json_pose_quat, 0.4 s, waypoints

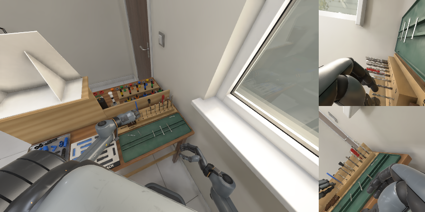R 363 -19 57, -9 98 -17, 99 6 -16, 30, tips 17 23 123, 26 70 125, 6 70 124, -15 70 121. L 486 328 80, 80 6 -60, -41 78 -47, 2, tips 16 -33 124, 25 -60 125, 6 -44 74, -13 -40 66. Base. Head 20 48. Camera 124 27 665, 63 23 -74, 34 -94 0
{"right": {"position": [0.363, -0.019, 0.057], "rotation": [0.507, -0.562, -0.521, -0.394], "gripper": 0.030, "thumb": [0.017, 0.023, 0.123], "index": [0.026, 0.070, 0.125], "middle": [0.006, 0.070, 0.124], "ring": [-0.015, 0.070, 0.121]}, "left": {"position": [0.486, 0.328, 0.080], "rotation": [0.431, -0.309, 0.839, -0.123], "gripper": 0.002, "thumb": [0.016, -0.033, 0.124], "index": [0.025, -0.060, 0.125], "middle": [0.006, -0.044, 0.074], "ring": [-0.013, -0.040, 0.066]}, "base": [0.000, 0.000, 0.000], "head": [0.352, 0.838]}

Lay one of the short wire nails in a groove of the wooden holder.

{"right": {"position": [0.364, -0.019, 0.057], "gripper": 0.031, "thumb": [0.017, 0.023, 0.124], "middle": [0.006, 0.070, 0.125]}, "left": {"position": [0.456, 0.299, 0.100], "rotation": [0.396, -0.336, 0.848, -0.101]}}
